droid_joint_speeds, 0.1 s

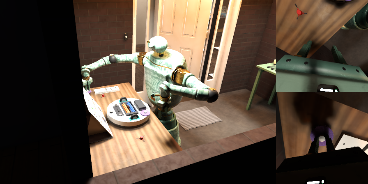R joints 85 61 -86 62 -120 92 49, 544 -524 40, 0 0 -100, -97 -25 0, 23. L joints 108 81 -92 134 133 -114 15, 360 335 179, -1 0 -100, -97 -25 0, 68. Torso joints 259. Base. Camera 1245 1179 1022, -54 -69 -49, -80 60 3

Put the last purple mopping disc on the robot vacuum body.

[0.44, 0.16, -0.10, 0.26, -0.15, 0.45, -0.52, 0.89, 0.00, 0.00, 0.00, 0.01, 0.00, 0.00, 0.00, 0.38, 0.000, 0.000, 0.000, 0.00]
